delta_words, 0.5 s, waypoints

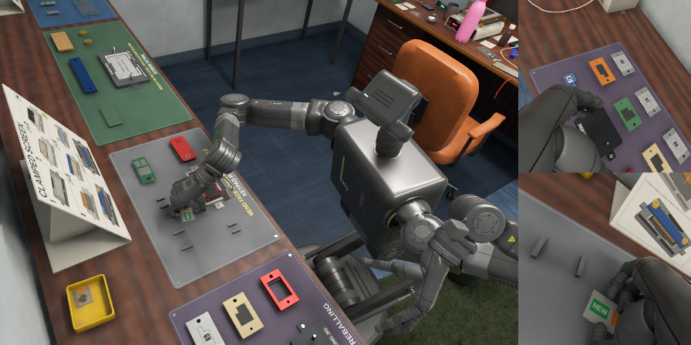R -104 885 642, 0 100 0, -94 0 -35, 19, tips 17 23 107, 18 69 108, 6 44 69, -9 40 61, -21 39 55. L 291 640 313, -77 63 13, -20 -42 88, 96, tips 15 12 123, 21 -106 124, 4 -106 125, -13 -107 122, -28 -104 102. Base. Camera 1746, 8 73 68, 99 -11 0

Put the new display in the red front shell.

R right 2 up 28 away 3 tipaway 0 close 15t499504498i501495499m500500496r500500497l500501497 L right 0 tipaway 0 B500500500
